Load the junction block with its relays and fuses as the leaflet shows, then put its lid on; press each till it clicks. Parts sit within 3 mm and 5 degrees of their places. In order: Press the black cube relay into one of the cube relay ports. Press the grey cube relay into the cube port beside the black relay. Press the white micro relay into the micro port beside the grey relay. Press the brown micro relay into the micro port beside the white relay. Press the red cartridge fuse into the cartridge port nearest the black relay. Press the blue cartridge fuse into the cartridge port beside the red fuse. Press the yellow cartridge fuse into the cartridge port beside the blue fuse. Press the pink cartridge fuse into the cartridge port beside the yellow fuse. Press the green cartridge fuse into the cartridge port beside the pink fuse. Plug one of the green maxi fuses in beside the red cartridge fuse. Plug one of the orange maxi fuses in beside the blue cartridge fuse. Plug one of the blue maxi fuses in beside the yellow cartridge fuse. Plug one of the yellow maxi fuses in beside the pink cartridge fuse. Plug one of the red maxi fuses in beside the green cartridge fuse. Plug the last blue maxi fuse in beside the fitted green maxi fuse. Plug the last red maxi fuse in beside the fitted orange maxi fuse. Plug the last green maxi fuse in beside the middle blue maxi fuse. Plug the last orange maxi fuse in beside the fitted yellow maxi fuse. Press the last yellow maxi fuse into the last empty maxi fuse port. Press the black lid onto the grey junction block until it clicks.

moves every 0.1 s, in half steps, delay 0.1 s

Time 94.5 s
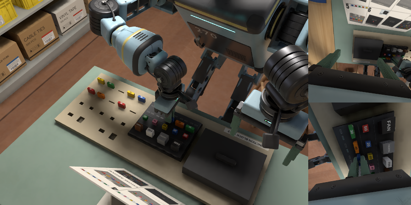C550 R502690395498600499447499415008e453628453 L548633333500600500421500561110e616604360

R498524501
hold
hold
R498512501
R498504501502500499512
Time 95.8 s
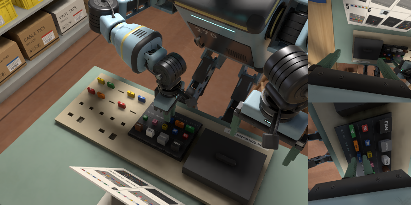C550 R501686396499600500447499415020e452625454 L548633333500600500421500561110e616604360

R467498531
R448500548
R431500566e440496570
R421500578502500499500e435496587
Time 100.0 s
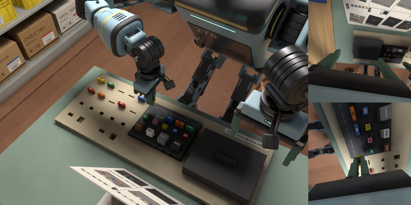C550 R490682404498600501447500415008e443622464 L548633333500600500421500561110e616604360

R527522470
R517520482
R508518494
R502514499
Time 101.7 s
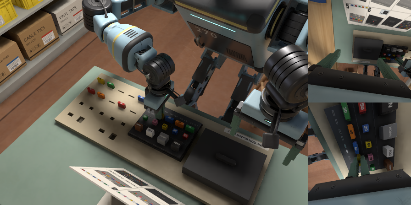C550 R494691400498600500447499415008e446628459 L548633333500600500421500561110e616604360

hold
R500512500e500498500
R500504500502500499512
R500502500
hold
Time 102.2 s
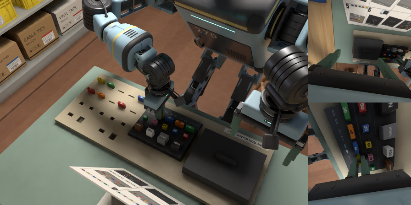C550 R494692400498600501447500415020e447627459 L548634333500600500421500561110e616604360

hold
R500496500
R500480500
R498462501
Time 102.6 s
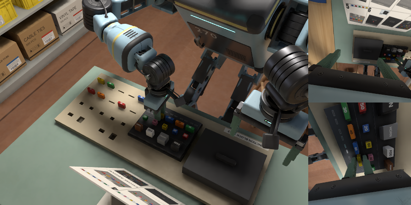C550 R494691400498600501447500415020e446626459 L548633333500600500421500561110e616604360

R491470505498500501500
R483488507
R467498515
R450500522
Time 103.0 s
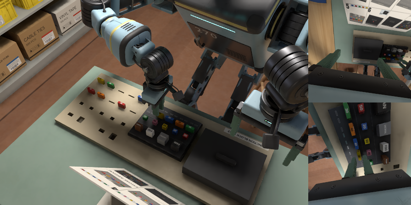C550 R492686401498600500447499415020e445624461 L548633333500600500421500561110e616604360

R433500531e460498553
R420500538e459494560
R416500538
R418502537
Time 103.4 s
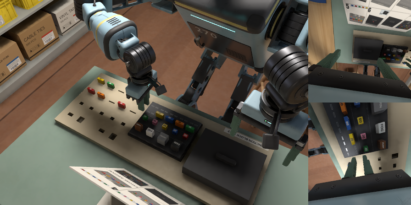C550 R476685408498600500447499415020e435624475 L548633333500600500421500561110e616604361

R431504532
R446506526
R464514517
R478520509
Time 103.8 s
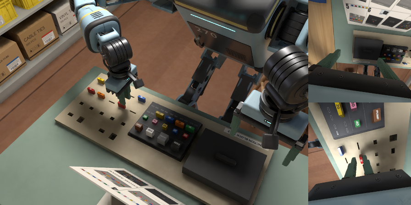C550 R462687415499600500447499415020e430626485 L548633333500600500421500561110e616604360

R488518504
R496514502
hold
hold
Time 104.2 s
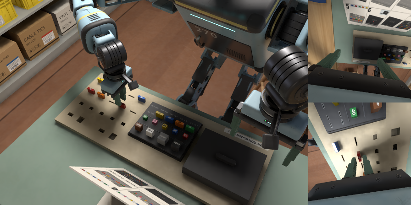C550 R460690416498600500447499415020e429628486 L548633333500600500421500561110e616604360

hold
R502514499e501500497
R500528500500500500494e502506495
R500526500
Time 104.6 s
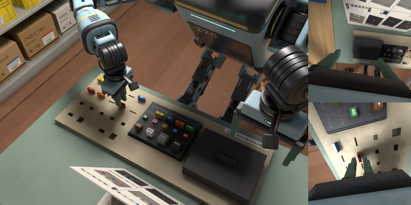C550 R460692416498600500447499415020e430629485 L548633333500600500421500561110e616604360

R500516500
hold
hold
R500500500500500500486
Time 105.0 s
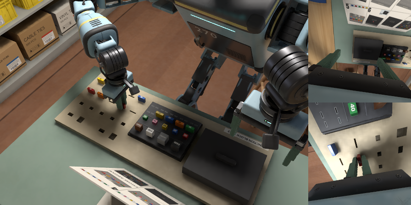C550 R460695416498600500447499415014e430630485 L548633333500600500421500561110e616604360

hold
hold
hold
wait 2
R500488500
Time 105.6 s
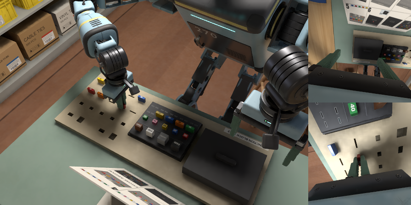C550 R460695416498600500447499415008e430630485 L548633333500600500421500561110e616604360

R500476500
R500466500
R502462499
R508464498
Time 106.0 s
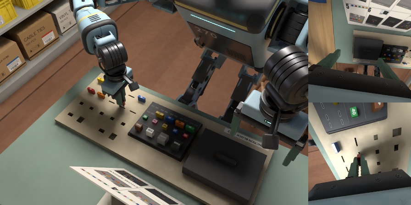C550 R460689416498600500447499415008e430627486 L548633333500600500421500561110e616604360

R519468492
R535470486
R552472479e520478460
R570484470e530482446
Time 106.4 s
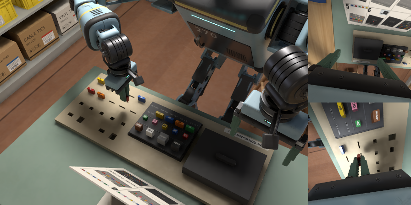C550 R468682413498600500447499415008e432623481 L548633333500600500421500561110e616604360

R581496466e535490438
R573508468
R558518476
R537522485
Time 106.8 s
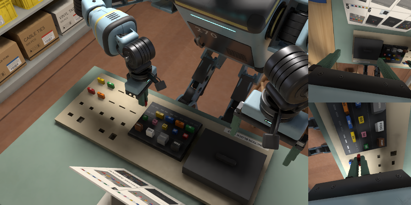C550 R483683406498600500447499415008e439623468 L548633333500600500421500561110e616604360

R522522491
R511518494
R504514498
R500508500
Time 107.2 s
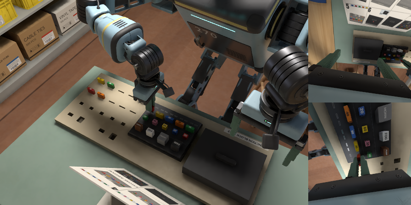C550 R486687405498600500447499415008e441625466 L548633333500600500421500561110e616604360

R498504501
hold
hold
R500502500
R501504502
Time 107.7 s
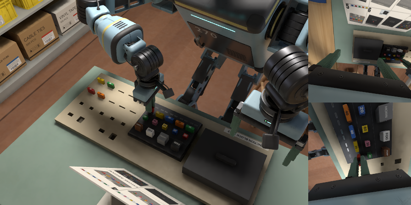C550 R486688405498600500447499415008e441625466 L548633333500600500421500561110e616604360

R501508502
R500512500
R500518500
R500524500
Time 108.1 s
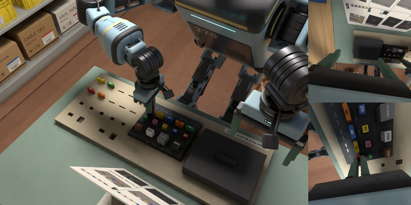C550 R486690405498600500447499415008e441626466 L548633333500600500421500561110e616604360

R500526500
R500528500
R500524500502500499500
hold
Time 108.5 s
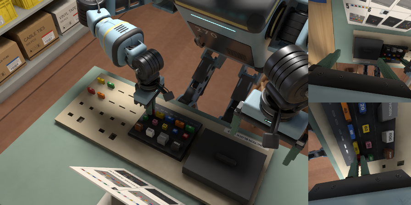C550 R486691405498600500447499415008e441627466 L548633333500600500421500561110e616604360

hold
R500512500
R500504500502500499512
R500502500
hold
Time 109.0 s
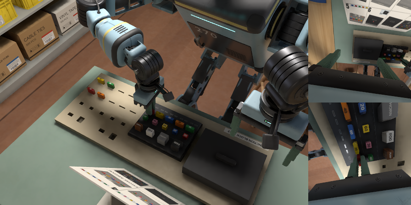C550 R486691405499600501447500415016e441628466 L548633333500600500421500561110e616604360

hold
R500496500
R500478500e501480502
R499462503
